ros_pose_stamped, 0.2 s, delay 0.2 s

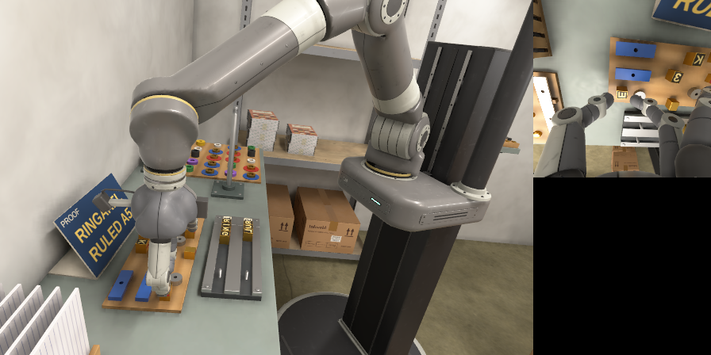R 660 157 62, -2 -4 -100, -31 -95 4, 27, tips 0 -27 176, 30 125 157, 0 24 178, -30 125 157. Base. Camera 726 636 463, -40 -83 -39, -91 38 13
pose: {position: {x: 0.6598, y: 0.1566, z: 0.0622}, orientation: {x: 0.987, y: -0.156, z: -0.005, w: 0.020}}
gripper: {position: 0.0270}
thumb: {thumb_x: 0.0000, thumb_y: -0.0265, thumb_z: 0.1762}
index: {index_x: 0.0303, index_y: 0.1247, index_z: 0.1571}
middle: {middle_x: 0.0000, middle_y: 0.0237, middle_z: 0.1779}
ring: {ring_x: -0.0303, ring_y: 0.1248, ring_z: 0.1566}
base: {forward: 0.0000, left: 0.0000, turn_left: 0.000}

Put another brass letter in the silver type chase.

pose: {position: {x: 0.6591, y: 0.1567, z: 0.0489}, orientation: {x: 0.988, y: -0.152, z: -0.004, w: 0.020}}
thumb: {thumb_x: 0.0000, thumb_y: -0.0264, thumb_z: 0.1763}
index: {index_x: 0.0303, index_y: 0.1251, index_z: 0.1568}
middle: {middle_x: 0.0000, middle_y: 0.0233, middle_z: 0.1779}
ring: {ring_x: -0.0303, ring_y: 0.1247, ring_z: 0.1567}
base: {forward: 0.0002, left: 0.0000, turn_left: 0.000}
